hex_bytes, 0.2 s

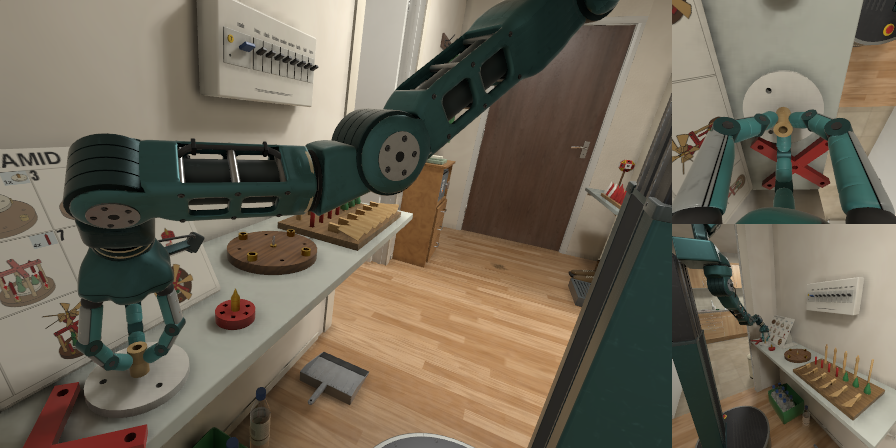R -222 306 339, 0 100 0, 52 0 -85, 16, tips 0 -17 152, 13 8 151, -14 8 151. Base. Camera 1112, 3 32 95, 100 -9 0

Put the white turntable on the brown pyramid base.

8067FA7C1800800800FEE8008167F07DF7F27F28237F17EF800800800
